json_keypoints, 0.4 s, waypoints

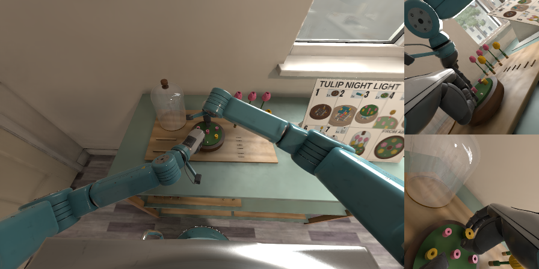R 569 -12 66, 0 -1 -100, 100 9 0, 26, tips 16 26 124, 24 68 126, 7 67 125. L 476 9 52, 49 -23 -84, -76 35 -54, 0, tips 21 -44 81, 17 -48 125, 6 -43 74. Base. Camera 142 2 548, 59 1 -80, 2 -100 0
{"right": {"points": [569.1, -11.5, 186.1, 545.4, -14.4, 66.2, 591.7, -10.3, 66.0], "thumb": [15.7, 26.1, 124.0], "index": [24.2, 67.8, 125.7], "middle": [6.6, 67.4, 125.4]}, "left": {"points": [417.2, 36.6, 152.6, 468.4, 12.3, 46.3, 483.7, 5.2, 57.2], "thumb": [21.3, -44.3, 80.5], "index": [17.1, -48.1, 124.6], "middle": [5.9, -43.3, 74.5]}, "base": [0.0, 0.0, 0.000]}

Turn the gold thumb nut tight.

{"right": {"points": [570.0, -12.0, 186.1, 555.9, -31.3, 66.2, 583.8, 5.5, 65.9], "thumb": [14.7, 26.1, 124.0], "index": [24.2, 67.6, 125.7], "middle": [6.6, 66.3, 125.3]}, "left": {"points": [418.9, 35.2, 144.7, 468.0, 12.9, 37.1, 483.5, 5.7, 47.5], "thumb": [21.2, -44.6, 80.1], "index": [17.8, -44.8, 123.7], "middle": [6.6, -42.9, 75.2]}, "base": [0.0, 0.6, 0.000]}
